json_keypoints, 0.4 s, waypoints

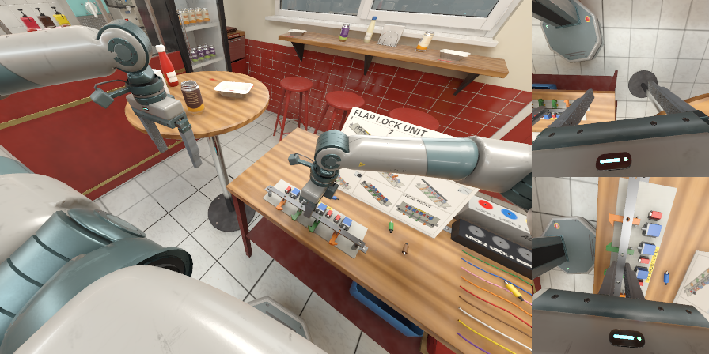R 463 59 59, 0 0 -100, 98 -17 0, 17. L 348 450 230, 0 0 -100, 0 100 0, 128. Base. Camera 124 41 571, 59 32 -75, 48 -88 0
{"right": {"points": [463.2, 58.7, 178.5, 444.8, 62.5, 58.5, 481.6, 56.0, 58.5]}, "left": {"points": [348.5, 449.8, 350.2, 348.2, 523.6, 230.0, 348.3, 375.6, 230.3]}, "base": [0.0, 0.0, 0.000]}

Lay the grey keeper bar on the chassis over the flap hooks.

{"right": {"points": [463.5, 61.8, 173.1, 453.6, 64.1, 53.1, 473.3, 60.6, 53.1]}, "left": {"points": [348.3, 449.4, 350.3, 348.1, 523.4, 230.3, 348.3, 375.4, 230.3]}, "base": [0.1, 0.0, 0.000]}
